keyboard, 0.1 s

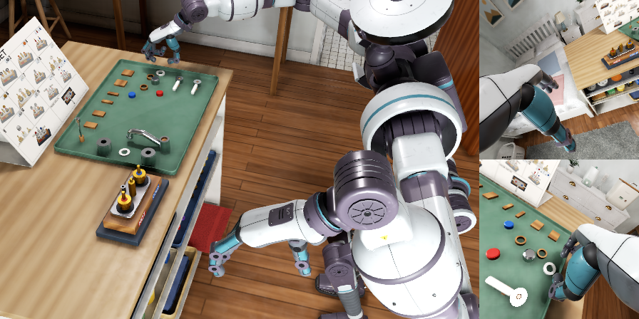R -227 1041 1624, -1 100 -10, -99 0 12, 24, tips 24 27 134, 25 90 135, 9 54 93. L 83 698 488, -1 100 0, 100 1 -6, 119, tips 21 14 152, 30 -130 154, 6 -130 154. Camera 1927, 4 68 73, 100 -6 0

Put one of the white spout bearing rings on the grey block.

R> f2 j1
